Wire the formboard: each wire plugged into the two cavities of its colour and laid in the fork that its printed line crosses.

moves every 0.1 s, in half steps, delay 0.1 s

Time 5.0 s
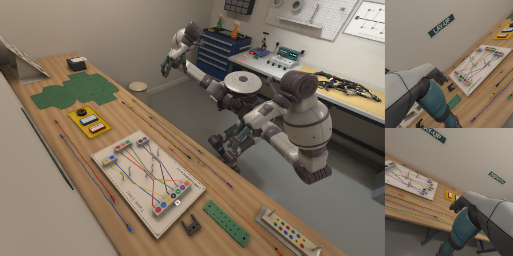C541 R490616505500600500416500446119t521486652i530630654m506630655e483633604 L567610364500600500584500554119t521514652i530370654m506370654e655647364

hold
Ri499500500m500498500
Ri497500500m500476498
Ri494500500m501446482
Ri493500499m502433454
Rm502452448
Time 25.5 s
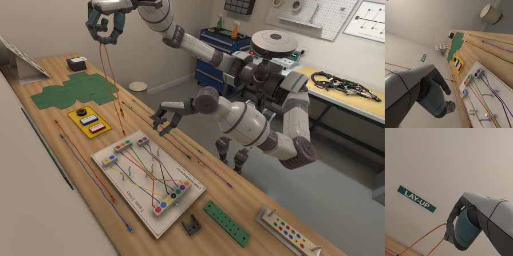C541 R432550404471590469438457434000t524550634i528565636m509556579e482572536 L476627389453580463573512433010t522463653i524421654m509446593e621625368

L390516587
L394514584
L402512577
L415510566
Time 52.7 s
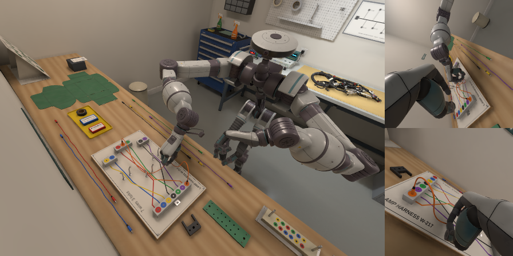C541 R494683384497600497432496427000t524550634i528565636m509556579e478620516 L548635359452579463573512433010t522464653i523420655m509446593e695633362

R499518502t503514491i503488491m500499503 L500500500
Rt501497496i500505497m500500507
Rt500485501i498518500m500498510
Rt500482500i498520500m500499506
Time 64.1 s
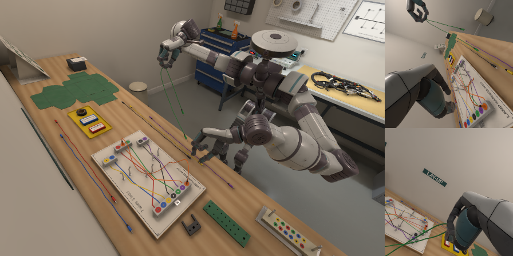C541 R472592469471591469438458434000t524550634i528564635m509555578e488603607 L525635360452579463573513433010t522464653i523420655m509446593e672634359

R443488551
R457490538
R472494523
R484496512
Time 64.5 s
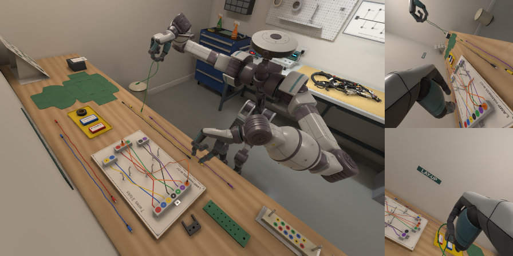C541 R463589477471591469438458434000t524550634i528564635m509555578e492605614 L525635360452579463573513433010t522464653i523420655m509446593e672634359

hold
hold
hold
hold
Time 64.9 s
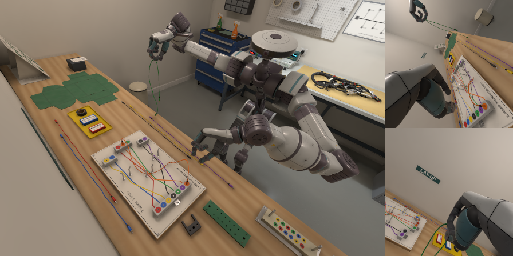C541 R462589478471591469438458434000t524550634i528564635m509555578e492606615 L525635360452579463573513433010t522464653i523420655m509446593e672634359

R500500500
hold
hold
hold
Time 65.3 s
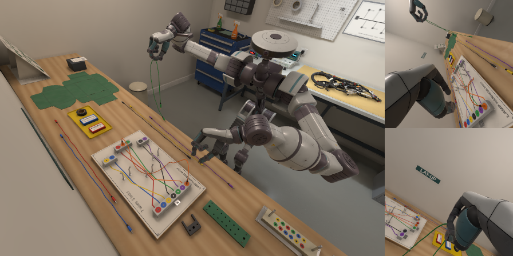C541 R462589478471591469438458434000t524550634i528564635m509555578e492606615 L525635360452580463573513433010t522464653i523420655m509446593e672634359

R500498500
R500490500
R500478500500498500500
R500456500
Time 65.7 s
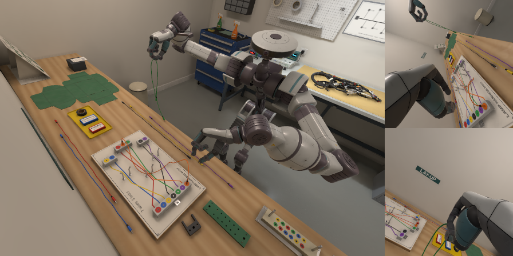C541 R462587478471591469438458434000t524550634i528564635m509555578e492605614 L525635360452580463573513433010t522464653i523420655m509446593e672634359

R498434499
R498412492
R494398481 L497500501
R489396465e473444427 L490500506
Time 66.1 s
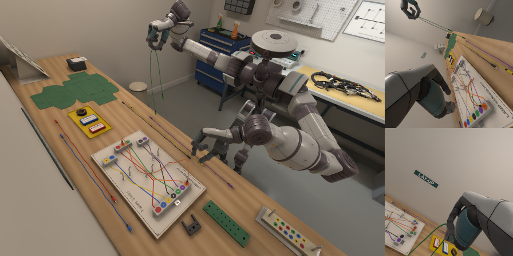C541 R462570476472591468439458433000t524550634i528564635m509555578e488599605 L525635360452579463573512433010t522464653i523420655m509446593e672634359

R483406448e475438419 L481500515
R474422430e476442413 L462500529
R468440415e477450406 L442500546
R461462402e480460406 L419500563
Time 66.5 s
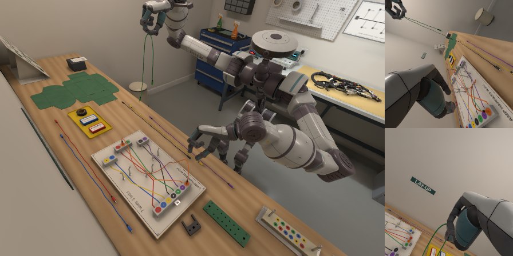C541 R457553463472591469438458433000t524550634i528564635m509555578e483587588 L517635366452580463573513433010t522464653i523420655m509446593e664633359

R458478396e485462406 L405498576
R459490394 L397496583
R461496395 L393496586
R461502395499500502500 L392496588e384488527
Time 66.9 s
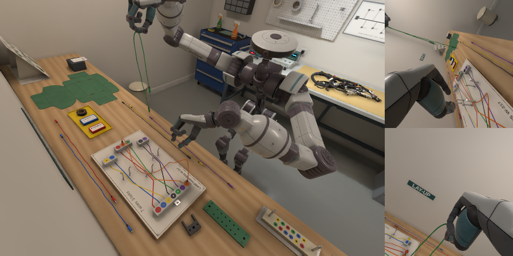C541 R449550442472591469438459433000t524550634i528564635m509555578e480581568 L497635382453580463573512433010t522464653i523420655m509446593e642632362

R459504394 L389496588e386484532
R462504398 L390496587e386484539
R465502404 L390496587499502502500e387488546
R470502420 L392496588e389486552
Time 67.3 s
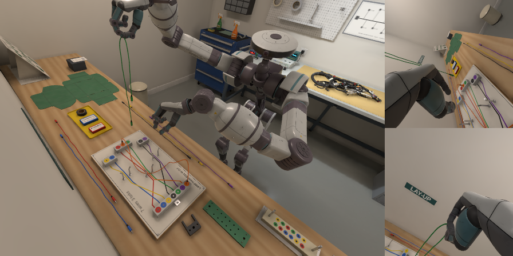C541 R441550421473591470438459433000t524550634i528564635m509555578e480577550 L474634400453580463573512433010t522464653i523420655m509446593e618629370

R477502438 L396496585e393486556
R481502458 L404496578e404484557
R487500473 L416496568
L432496555
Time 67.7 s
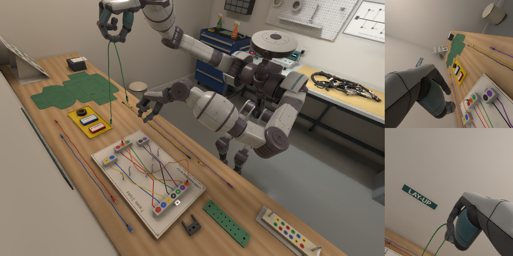C541 R437550411472591469438459433000t524550634i528564635m509555578e481575540 L454634416453580463573512432010t522464653i523420655m509446593e598625382

L448496542499500502500
L465498527
L477498517
R501500498 L490500506
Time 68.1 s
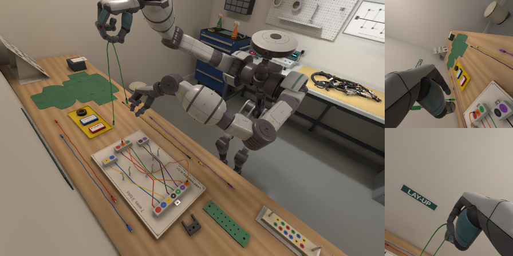C541 R437550410472591469439458433000t524550634i528564635m509555578e480575540 L446633422453580463573512433010t522464653i523420655m509446593e590624388

hold
hold
hold
hold
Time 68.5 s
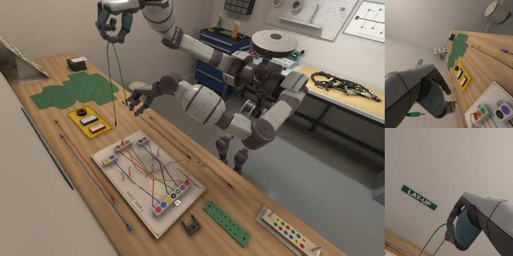C541 R437550410472591469439458433000t524550634i528564635m509555578e480576540 L445633422452580463573512432010t522464653i523420655m509446593e590624388

L499500502
hold
hold
hold
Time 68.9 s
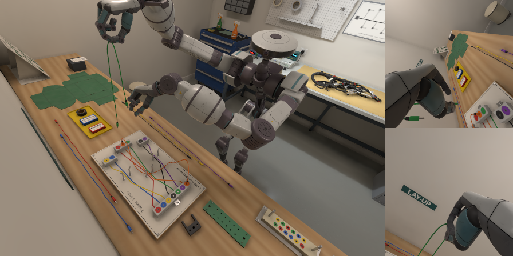C541 R437550410472591469439458433000t524550634i528564635m509555578e480576540 L445633423452580463573512432010t522464653i523420655m509446593e590624388

hold
hold
hold
hold
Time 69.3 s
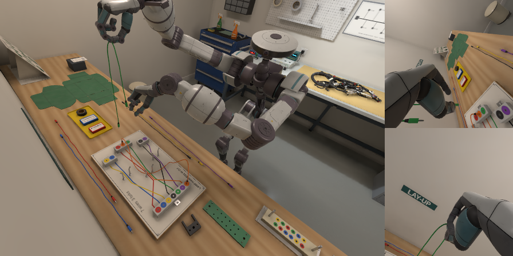C541 R437550410472591469439458433000t524550634i528564635m509555578e480576540 L445633423452580463573512432010t522464653i523420655m509446593e590624388

hold
hold
hold
hold
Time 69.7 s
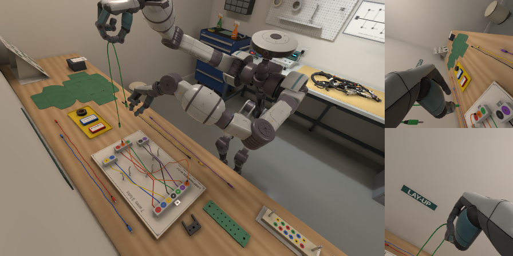C541 R437550410472591469439458433000t524550634i528564635m509555578e480576540 L445633423452580463573512432010t522464653i523420655m509446593e590624388

hold
hold
hold
hold
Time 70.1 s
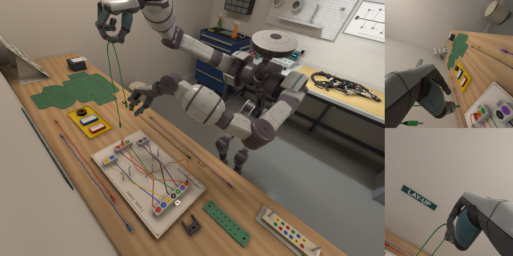C541 R437550410472591469439458433000t524550634i528564635m509555578e480576540 L445633423452580463573512432010t522464653i523420655m509446593e590624388

hold
hold
hold
hold
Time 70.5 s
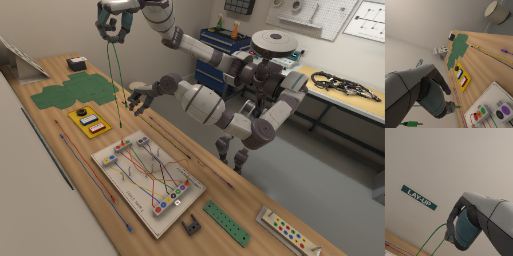C541 R437550410472591469439458433000t524550634i528564635m509555578e480576540 L445633423452580463573512432010t522464653i523420655m509446593e590624388

hold
hold
hold
hold
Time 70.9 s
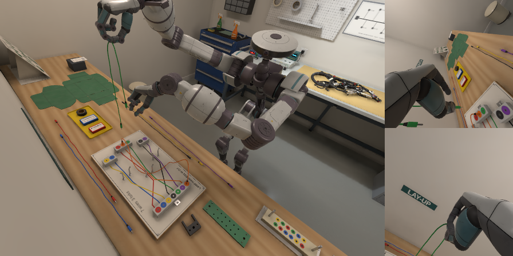C541 R437550410472591469439458433000t524550634i528564635m509555578e480576540 L445633423452580463573512432010t522464653i523420655m509446593e590624388

L491510495
L481524490
L460544477
L446556465
